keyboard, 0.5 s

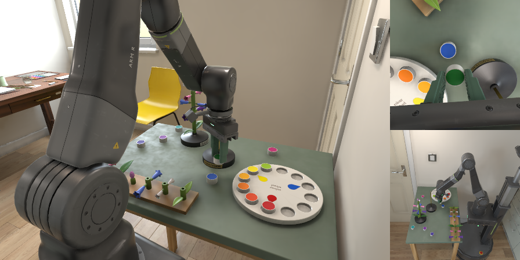R 59 382 620, -1 100 0, -49 0 87, 31. Base. Camera 1258, -1 43 90, 100 3 0

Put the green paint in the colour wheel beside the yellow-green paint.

> d117 s13 x3
